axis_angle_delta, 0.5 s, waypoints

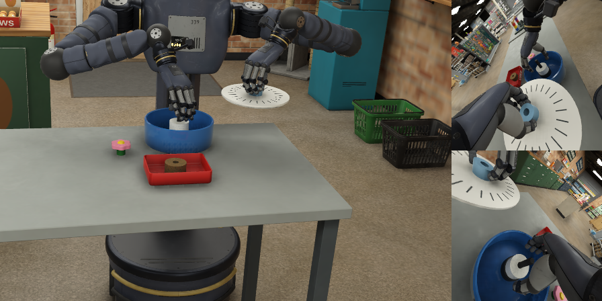R 466 -41 94, 0 0 -100, 87 50 0, 74, tips 14 2 124, 21 91 126, 4 91 125, -12 92 122, -28 93 108. L 446 176 164, 0 0 -100, -50 86 0, 32, tips 15 -23 124, 20 -70 125, 4 -70 126, -12 -65 122, -28 -66 109. Base. Camera 2189 -208 692, -91 16 -38, 15 99 7

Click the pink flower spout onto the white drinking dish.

right position: 4.1 -7.0 3.1; rotation: -0.14 -0.02 -0.99 1.3; gripper: 7.5; thumb: 0.0 0.0 0.0; index: 0.0 0.0 0.0; middle: 0.0 0.0 0.0; ring: 0.0 0.0 0.1; little: -0.1 0.1 0.0
left position: 0.9 -10.4 0.0; gripper: 1.7; thumb: 0.1 -1.6 -0.4; index: 0.0 0.8 -0.2; middle: 0.0 0.6 -0.2; ring: 0.0 0.0 0.0; little: 0.0 0.0 0.0
base: 0.0 0.0 0.0
